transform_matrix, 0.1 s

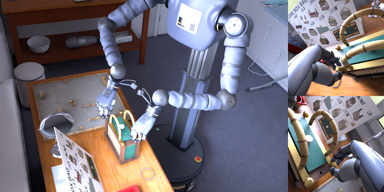R 554 -76 148, 0 0 -100, 97 23 0, 11, tips 15 35 124, 24 60 126, 6 61 125, -10 40 63, -21 39 56. L 548 125 147, 0 1 -100, -100 1 0, 10, tips 16 -34 124, 23 -60 125, 6 -58 125, -10 -40 64, -21 -39 58. Base. Camera 1247 684 1202, -58 -46 -67, -68 73 9
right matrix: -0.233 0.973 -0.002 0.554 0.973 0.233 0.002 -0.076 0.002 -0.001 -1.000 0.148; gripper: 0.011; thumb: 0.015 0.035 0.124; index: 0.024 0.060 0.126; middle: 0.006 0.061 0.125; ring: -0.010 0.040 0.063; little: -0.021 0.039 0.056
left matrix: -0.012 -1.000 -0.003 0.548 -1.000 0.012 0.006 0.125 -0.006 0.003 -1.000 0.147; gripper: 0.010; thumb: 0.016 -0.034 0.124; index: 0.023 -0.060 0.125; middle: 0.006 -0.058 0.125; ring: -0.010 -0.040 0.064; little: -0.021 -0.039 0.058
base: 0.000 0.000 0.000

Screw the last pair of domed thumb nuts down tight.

right matrix: 0.132 0.991 0.000 0.554 0.991 -0.132 -0.002 -0.074 -0.002 0.000 -1.000 0.148; gripper: 0.000; thumb: 0.016 0.041 0.122; index: 0.023 0.056 0.124; middle: 0.006 0.058 0.124; ring: -0.010 0.040 0.061; little: -0.021 0.040 0.055
left matrix: -0.398 -0.917 -0.004 0.548 -0.917 0.398 -0.002 0.125 0.004 0.002 -1.000 0.147; gripper: 0.000; thumb: 0.016 -0.041 0.122; index: 0.023 -0.056 0.124; middle: 0.006 -0.054 0.123; ring: -0.010 -0.040 0.061; little: -0.020 -0.040 0.055
base: 0.000 0.000 -0.001
